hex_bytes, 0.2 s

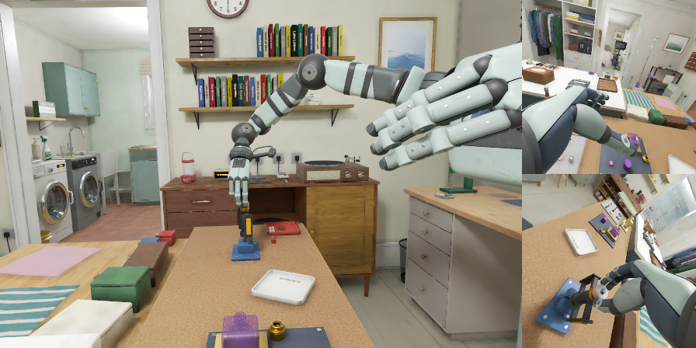R -50 195 832, 0 100 -1, -11 -1 -99, 24, tips 12 20 105, 20 55 105, 5 57 105, -8 34 55. L 131 8 257, -42 48 77, 89 4 46, 81, tips 13 10 103, 18 -89 104, 3 -89 105, -11 -90 102. Base. Camera 338, 0 14 99, 100 2 0

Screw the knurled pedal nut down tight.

7F57F77F68007F7D1EBCF7FF7E48018007DA8018007E0800800800800800800800800800800000800800800800800800800800800800800800800800800
